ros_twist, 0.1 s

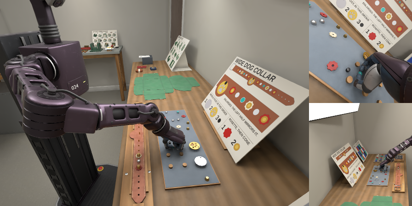R 571 -88 889, 0 0 -100, 93 37 0, 3, tips 15 27 90, 15 49 92, 5 36 59, -8 34 53, -18 33 48. Camera 642 -545 1339, -26 84 -48, 96 28 -4

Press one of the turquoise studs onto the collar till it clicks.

twist: {linear: {x: -0.006, y: -0.002, z: 0.046}, angular: {x: 0.00, y: 0.00, z: 0.00}}
gripper: {position: 0.000}
thumb: {thumb_x: 0.000, thumb_y: 0.000, thumb_z: 0.000}
index: {index_x: 0.000, index_y: 0.000, index_z: 0.000}
middle: {middle_x: 0.000, middle_y: 0.000, middle_z: 0.000}
ring: {ring_x: -0.005, ring_y: 0.005, ring_z: -0.010}
little: {little_x: 0.000, little_y: 0.000, little_z: 0.000}
